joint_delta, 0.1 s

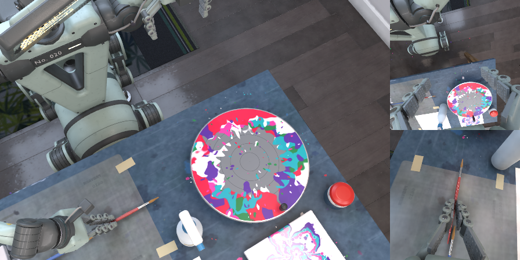R joints 107 43 -96 93 -58 72 -43, 571 -75 23, 0 50 -87, 100 0 0, 5. L joints 9 133 38 104 -31 113 -141, 298 278 281, 0 0 -100, 0 100 0, 116. Torso joints 173. Camera 791 55 988, -33 17 -93, 47 88 0

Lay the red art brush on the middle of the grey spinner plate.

R524475513504506505549498
